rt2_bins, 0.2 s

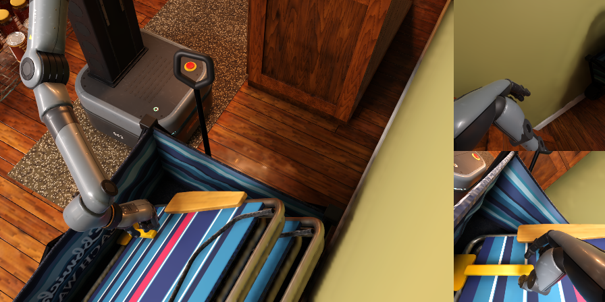R 464 -568 478, 21 -9 -97, 42 91 0, 20, tips 17 21 124, 26 71 125, 6 44 75, -13 40 67. L 580 99 886, 0 0 -100, -100 0 0, 96, tips 17 13 122, 29 -106 123, 6 -107 125, -18 -107 121. Camera 892 -837 1616, -27 44 -86, 86 50 -2

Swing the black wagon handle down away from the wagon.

0 128 131 138 128 128 128 193 128 125 128 128 131 128 128 128 128 128 128 128 128 128 128 128 128 128 0 128 128 128 128 128 128 128 128 128 128 128 128
